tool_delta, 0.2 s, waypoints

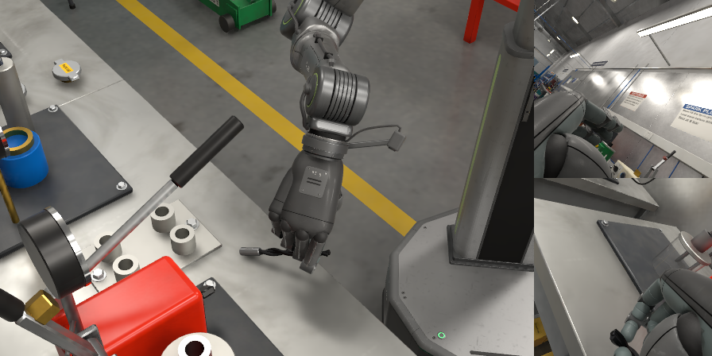R 58 816 677, -5 100 1, -33 0 -94, 1, tips 21 42 127, 22 68 129, 7 54 74, -12 51 66, -26 50 61. L 842 660 477, -66 -3 -75, -69 43 59, 114, tips 18 13 147, 25 -124 148, 5 -124 149, -15 -125 145, -33 -123 122. Camera 855, -1 69 72, 100 1 0

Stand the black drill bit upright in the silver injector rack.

R489501452500480500499t501505498i501495498m500500500r500500500l500500500 L499500500
